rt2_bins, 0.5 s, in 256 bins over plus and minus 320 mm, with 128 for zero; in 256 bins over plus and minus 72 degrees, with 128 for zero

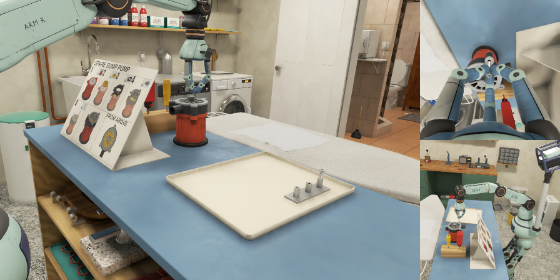R 654 183 200, 0 0 -100, -73 69 0, 0, tips 0 -9 146, 6 3 146, -7 4 146. Base. Camera 2 -598 358, 65 70 -31, 74 -67 4

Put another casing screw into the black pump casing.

0 128 129 126 128 128 129 255 128 128 128 128 128 128 128 128 128 128 128 128
